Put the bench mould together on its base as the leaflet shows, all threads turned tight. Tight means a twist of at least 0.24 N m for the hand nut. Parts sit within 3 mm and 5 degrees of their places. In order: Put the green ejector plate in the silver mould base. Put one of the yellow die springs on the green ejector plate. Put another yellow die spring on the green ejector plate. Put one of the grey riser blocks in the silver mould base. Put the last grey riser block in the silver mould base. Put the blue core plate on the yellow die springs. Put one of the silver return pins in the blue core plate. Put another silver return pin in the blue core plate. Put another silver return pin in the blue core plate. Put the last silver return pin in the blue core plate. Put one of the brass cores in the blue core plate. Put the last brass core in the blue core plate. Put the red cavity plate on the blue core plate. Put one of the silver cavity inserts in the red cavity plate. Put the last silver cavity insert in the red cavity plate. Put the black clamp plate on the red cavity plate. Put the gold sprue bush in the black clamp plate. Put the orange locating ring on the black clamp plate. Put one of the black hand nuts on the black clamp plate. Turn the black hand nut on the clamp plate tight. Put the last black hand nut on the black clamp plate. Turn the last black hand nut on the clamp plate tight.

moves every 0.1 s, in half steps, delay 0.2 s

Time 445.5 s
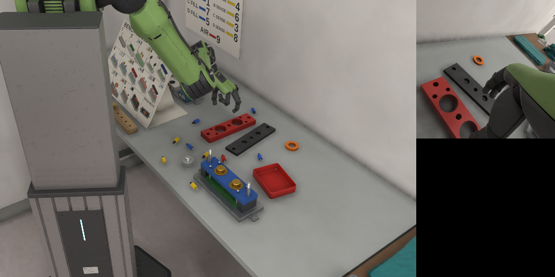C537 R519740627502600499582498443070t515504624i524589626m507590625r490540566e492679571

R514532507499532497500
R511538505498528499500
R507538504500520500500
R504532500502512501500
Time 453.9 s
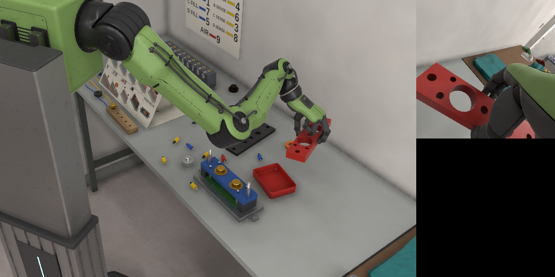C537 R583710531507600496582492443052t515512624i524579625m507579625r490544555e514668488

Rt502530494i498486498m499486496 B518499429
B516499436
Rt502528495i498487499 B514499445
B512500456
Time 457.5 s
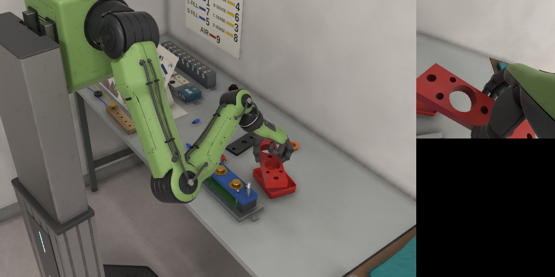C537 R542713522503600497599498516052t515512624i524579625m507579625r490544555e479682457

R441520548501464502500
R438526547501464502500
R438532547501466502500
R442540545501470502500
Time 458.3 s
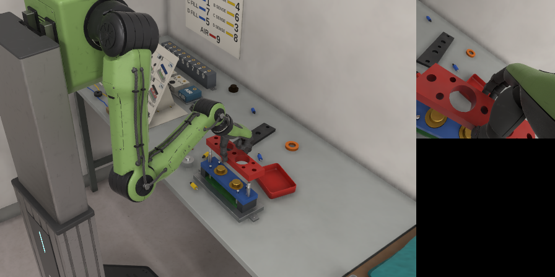C537 R520728539502600498581499558052t515512624i524579625m507579625r490544555e453690470

hold
R498496501502500499500
Rt502528494i499487498
R497496499500500500500
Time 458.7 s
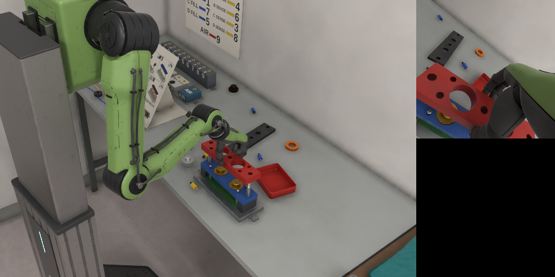C537 R519730540501600498580500559052t515512624i524579625m507579625r490544555e452691471

R500500500
R500506500
R498510501
R498512501
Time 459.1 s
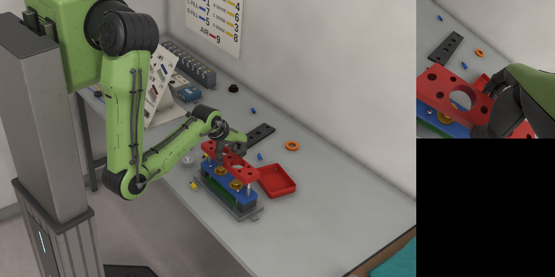C537 R519731540501600498580500559052t516512624i524579625m507579625r490544555e452691471

R498514501
R498522501
R500532500500500500500t501527495m499486496
R500540500503500501500
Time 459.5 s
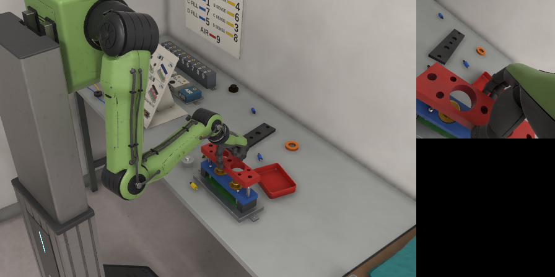C537 R519735540501600498580500560052t516512624i524579625m507579625r490544555e451691471

R498540501
R500532500
R500520500
hold
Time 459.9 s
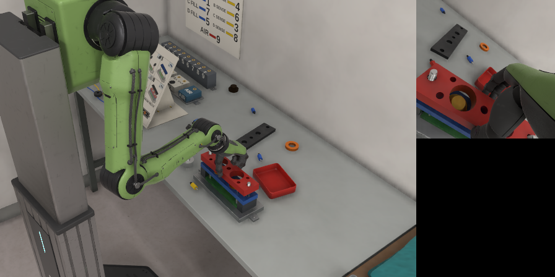C537 R519745540500600499580500559052t515512624i524579625m506579625r490544555e450691471

hold
R500500500t501524496i499489499m500489497
Rt500510499i500495500m500495499
Rt500499500i500501500m500501500
Rt500498500i500502500m500502500
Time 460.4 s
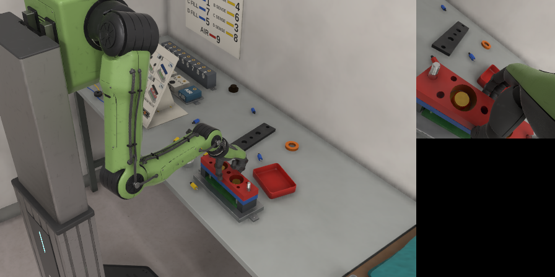C537 R519746540501600500580500560053t515511624i524579625m506579625r490544555e450691472

Rt500497500i500503500m500503500
Rt500497500i500504500m500504500
Rt500494500i500506500m500506500r500498504
Rt500497500m500505500r500499505
Rt500499500r500499505
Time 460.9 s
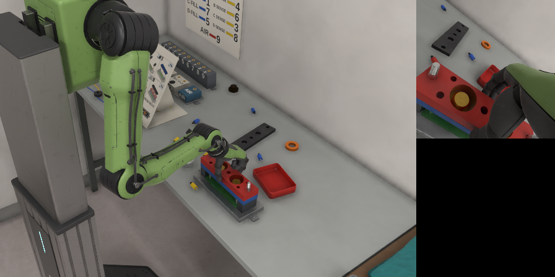C537 R519746540501600499580500560065t515505624i524586626m506585625r490542557e450691472

Rr500499505
Rt500501500r500499505
R500486500r500499504
R500468500t500503500i500498500m500497500r500499503
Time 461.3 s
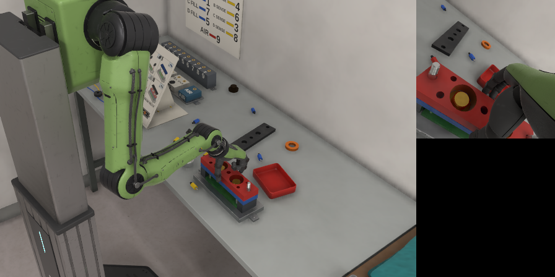C537 R519746540501600499580500560067t515505624i524587626m506587625r490541564e450691472

R503452505t500511500i500490500m500489500
R507440514499500498500t500512500i500489500m500488500
R515446528499498498500t500512500i500489500m500488500
R522462538t500510500m500495500
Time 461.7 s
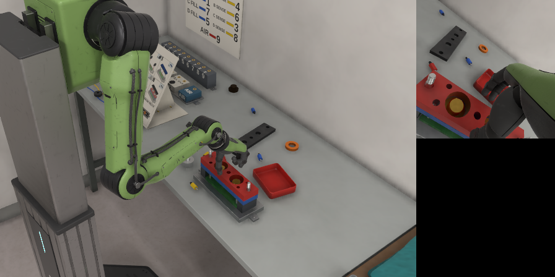C537 R520736541501600499580499560050t515514624i524579626m506578625r490540566e451691472

R523480540502498499500t500504500i500494500m500495500
R519494531502496499500t500502500i500495500
R510498517t500501500i500498500m500499500
R503500505t500513497i499493498m500494498r500500498
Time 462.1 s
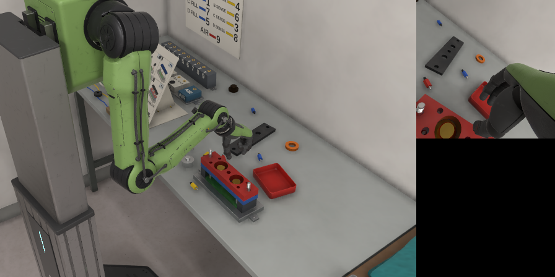C537 R525731549502600500579498561034t515522624i524571626m506571625r490540566e456693480

R500500500502500499500t500502500i500498500m500499500r499500500
R500500500t500510498i499495499m500494499r500500499
Rt500495501i500503501m500502501r500500501
hold
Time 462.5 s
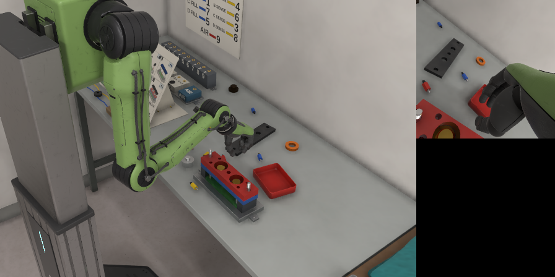C537 R525731549503600500579498561022t515530623i523566625m506567625r490540565e456693481

B497500507
B489500520
B480499537
R496496500 B473499553
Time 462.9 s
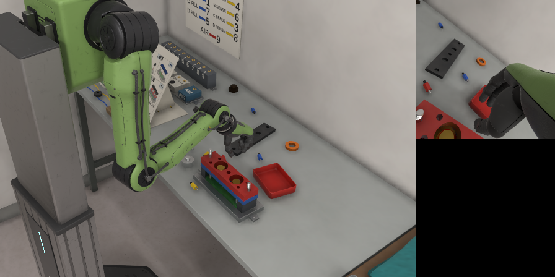C537 R523731551502600500577498563030t515524624i523569626m506569625r490540566e455693480

B468498563
B465498568
B465498568
B467498565
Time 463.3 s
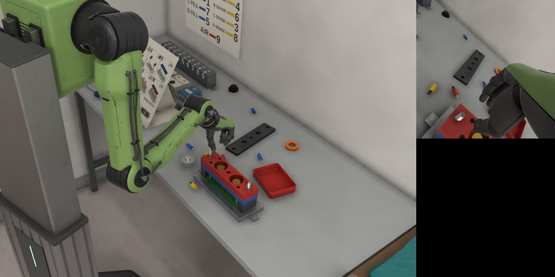C537 R505731560502600501565498576030t515524624i523569626m506569625r490540566e452693478

B471498557
B477499544
B485499527
R502502502 B494499511
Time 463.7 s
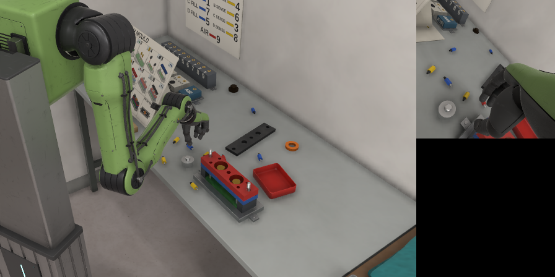C537 R487731565502600501551498586030t515524624i523569626m506569625r490540566e448693476

R504504502
R502502502
hold
hold
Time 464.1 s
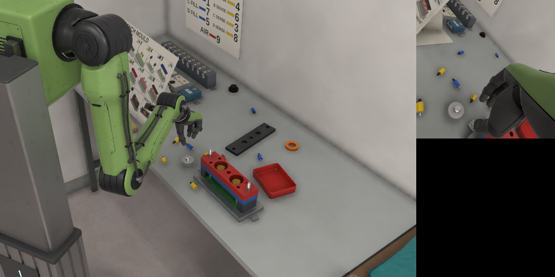C537 R486731565502600501549498587030t515524624i523569626m506569625r490540566e448693475

R498500498
hold
hold
hold
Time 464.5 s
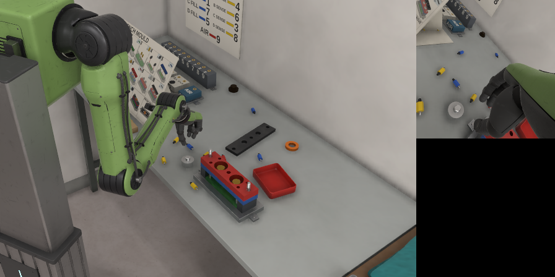C537 R486731565502600501550498587030t515524624i523569626m506569625r490540566e448693475

hold
R499502516502498500500 B500500500
R502510534
R502534544502496500500
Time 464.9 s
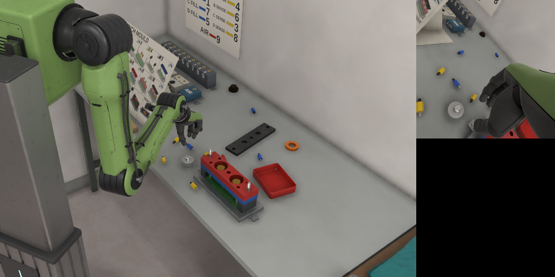C537 R486731567502600502549497587030t515524624i523569626m506569625r490540566e448693476

R502558544502496500500
R500568532502496500500
R499564518
R500552506
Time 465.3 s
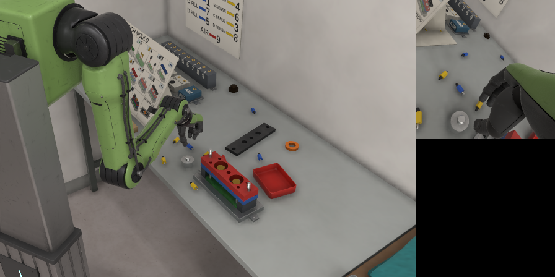C537 R486744575502600503546496589030t515524624i523569626m506569625r490540566e447694484

R500538502502500500500
R500522500
hold
R500500500
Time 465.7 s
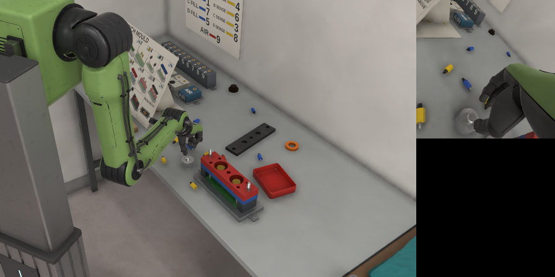C537 R486751576502600504546496589030t515524624i523569626m506569625r490540566e447694485

hold
R498502500
R496520500
R494540500500498500500
R496542500
R498532500
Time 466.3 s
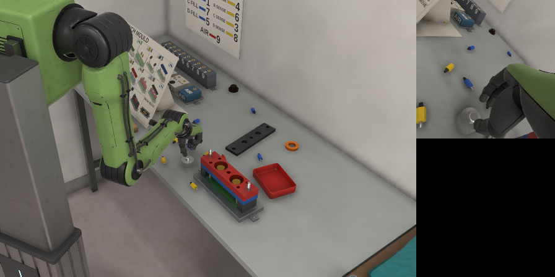C537 R485754576501600504546496589030t515524624i523569626m506569625r490540566e447694486

R500516500
hold
hold
Rt500508500i500491500m500492500
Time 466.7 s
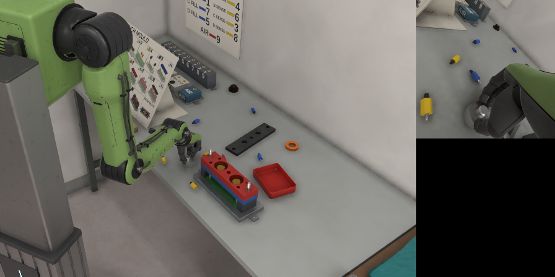C537 R485760576502600504545496589030t515524624i523569626m506569625r490540566e447694487

Rt500512500i500487500m500488500
Rt500512500i500491500m500489500
Rt500503499i499497498m500501499
Rt501506497i499498498m500501498r500500498
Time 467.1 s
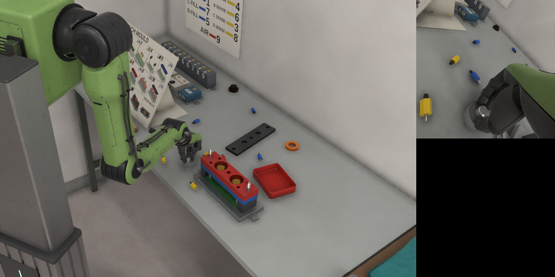C537 R485759576502600504545495589016t515530625i524561626m506560626r490540566e447694487

Rt501507497i499497498m500500498r500500497
Rt501513496i499492498m500494498
Rt501514497i499491498m500493499r500500497
Rt501515496i499491498m500493498r500500497
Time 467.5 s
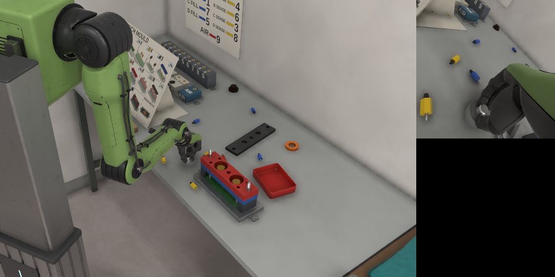C537 R485760576502600504545496589017t515530624i524562625m506561624r490540563e447694487

Rt501516496i499491498
Rt502518494m499494497r500500497
Rt502519494i498491497m499493497
R500498500
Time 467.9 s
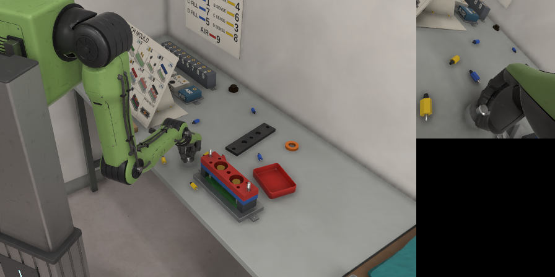C537 R485759576502600504545496589015t515530625i524560626m507560625r490540560e447694487

R500478500i498490497m500494498r500501498
R502452500
R506426494500502500500i498490497m500494498r500501498
R511408483500506500500
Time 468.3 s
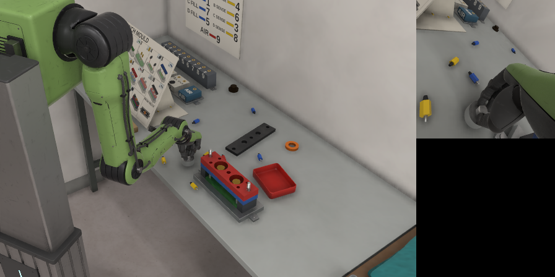C537 R485753576502600504546496589010t515535623i524560626m506558624r490541557e447694486

R523404473500512500500
R534406462500516500500r500502499
R546416450500522500500
R553430441500528500500
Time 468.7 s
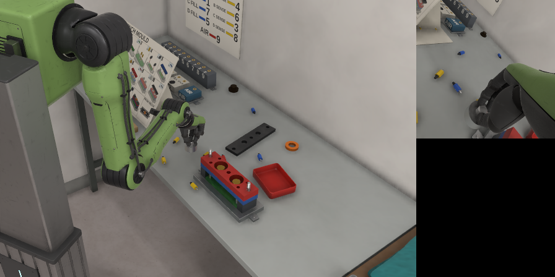C537 R490734570502600504552495585009t515534624i524560626m506558624r490542556e451693479

R561444433498532500500
R567456427500534498500
R570470422500536498500
R570484422500536498500
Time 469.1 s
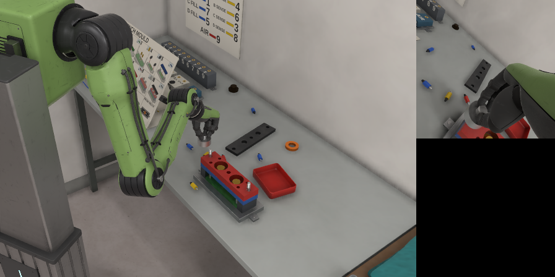C537 R504721554504600504573495568009t515534624i524560626m506558624r490543556e466688466

R572502420500536498500
R570518422500532498500
R559536435500524500500
R548550450500518502500
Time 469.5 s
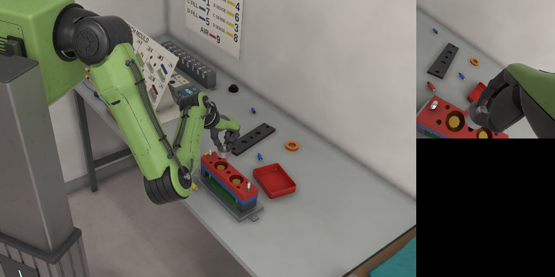C537 R519723537505600503587494548009t515534624i524560626m506558624r490543556e482676452

R531550468
R515540485500502502500
R504522496
hold
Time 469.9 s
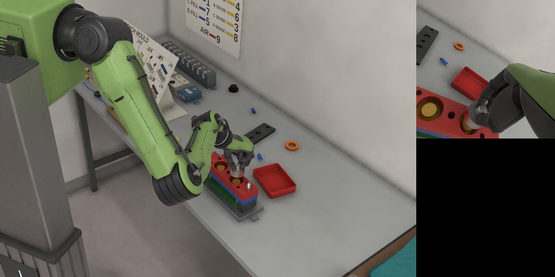C537 R525734531503600503590496543009t515534624i524560626m506558624r490543556e484673448

Rt501514496m500494497
hold
R500500500
R498506498502502502500
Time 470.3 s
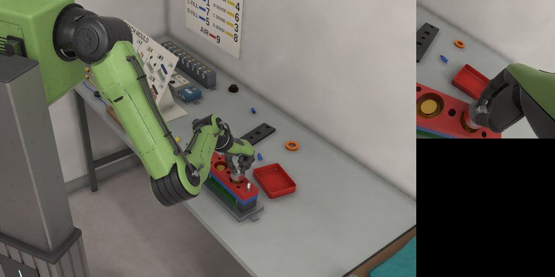C537 R525734532503600503590496543010t515534624i524560626m506558624r490543556e483673448

R496512496
R496514498502498502500
R498514500
R498516500500496500500
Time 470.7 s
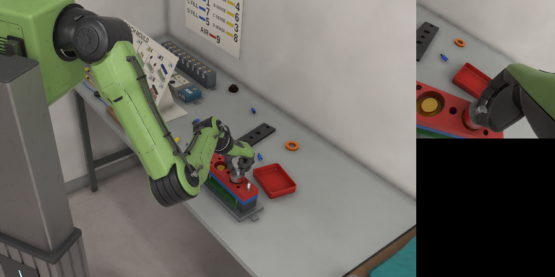C537 R525736531502600504590496543010t515534624i524559626m506558624r490543556e483674448

R498520500500494500500
R498522500500492500500
R500520500500494500500
R500510500
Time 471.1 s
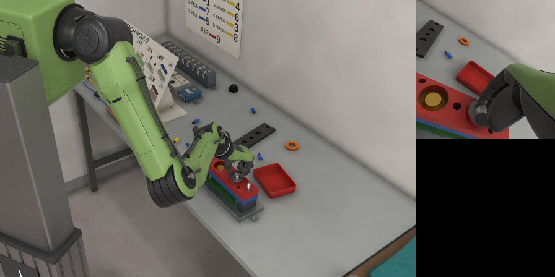C537 R524741531502600504588497547010t515534624i524559626m506558624r490543556e481675448

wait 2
R500502500t501511497i499493498m500495498
Rt500504499i500497499m500498499
Rt500499500i500501500m500501500
Rt500498500i499502500m500502500
Rt500496500i499503500m500503500
Rt500495500i500504500m500504500
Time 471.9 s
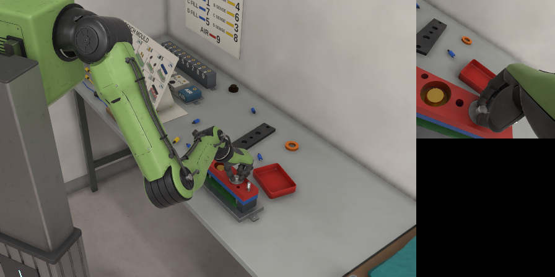C537 R524742531502600504588496548012t515533624i524561626m506559624r490543556e480675449

Rt500492500i500507499m500508500r500498504
Rt500491501i500505500m500506501r500497506
Rt500491501i500503500r500498507
Rt500493501r500499506
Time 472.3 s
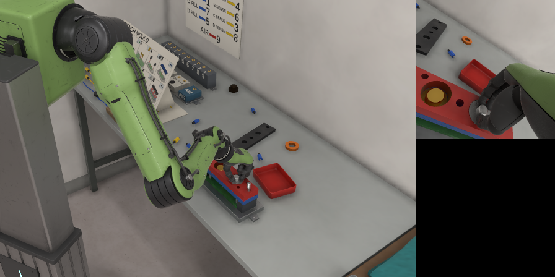C537 R524742531502600504588497548022t515529623i524567625m506565624r490542558e480676449

R500496498t500490501i500501500m500502500r500500504
R500478498500504500500t500490501m500503500r500500503
R502456502500510498500m500502500
R511440519500514496500t500502500
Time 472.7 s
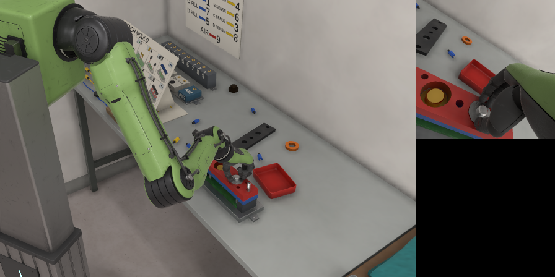C537 R524741531502600504588497547031t515522624i524569626m506568625r490541565e481675448

R522432537500516494500t500505500
R533440556500518496500
R543452570500518498500t500503500
R550462578498516500500
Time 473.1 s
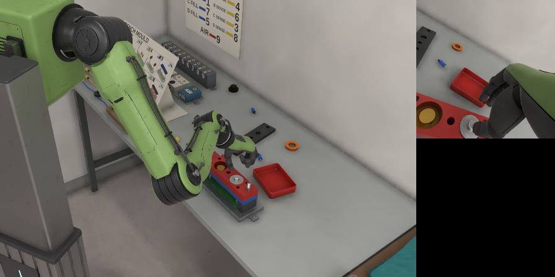C537 R529727538505600504593494536032t515523625i524569626m506570625r490541566e485676455

R554468579498514502500
R554474579500510504500
R556478579500506504500
R556482579500504506500
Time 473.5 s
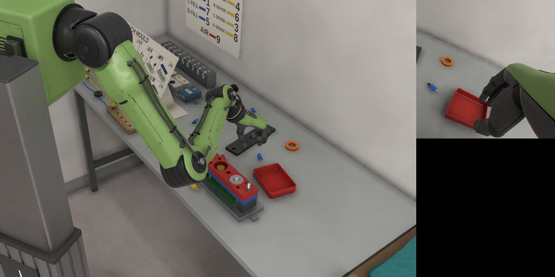C537 R539721553504600503596496527031t515524625i524569626m506570625r490541566e488681478

R556486579502502506500
R556488579502500506500
R556490577502500506500
R551494568504498506500
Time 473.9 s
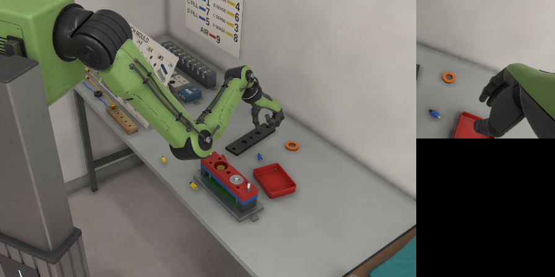C537 R550718571499600503597500524031t515524625i524569626m506570625r490541566e492677502

R543498556504498504500
R530502539502498502500
R519504523502498502500
R510504510
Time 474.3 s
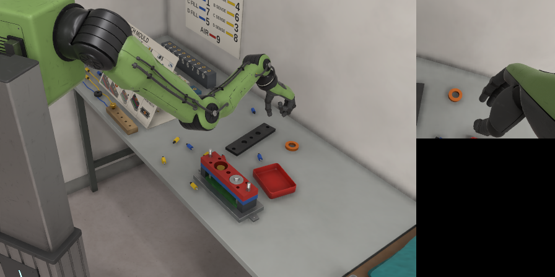C537 R561717587494600505597505526031t515524625i524569626m506570625r490541566e496669518

hold
hold
hold
R500498500
